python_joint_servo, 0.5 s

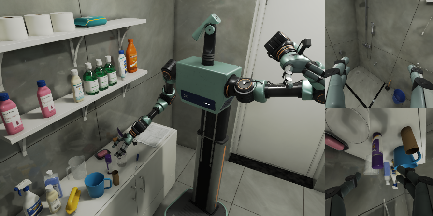R joints -30 24 107 -22 -37 -34, 417 -417 182, 71 -33 -62, 41 91 -2, 80, tips 0 -49 145, 12 48 147, -12 48 147. L joints 56 107 130 -116 101 -26, 357 533 891, 67 69 -29, 73 -68 8, 126, tips 0 75 145, 12 -74 147, -12 -74 147. Torso joints 881. Camera 1095 618 1135, -65 -59 -47, -67 74 0
right.servo_j([-0.518, 0.416, 1.873, -0.376, -0.653, -0.591])
right.gripper.move(0.080)
right.move_thumb(0.000, -0.049, 0.145)
right.move_index(0.012, 0.048, 0.147)
right.move_middle(-0.012, 0.048, 0.147)
left.servo_j([0.973, 1.862, 2.273, -2.026, 1.763, -0.446])
left.gripper.move(0.126)
left.move_thumb(0.000, 0.075, 0.145)
left.move_index(0.012, -0.074, 0.147)
left.move_middle(-0.012, -0.074, 0.147)
torso.move(0.881)

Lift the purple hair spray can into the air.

right.servo_j([-0.497, 0.397, 1.853, -0.362, -0.692, -0.580])
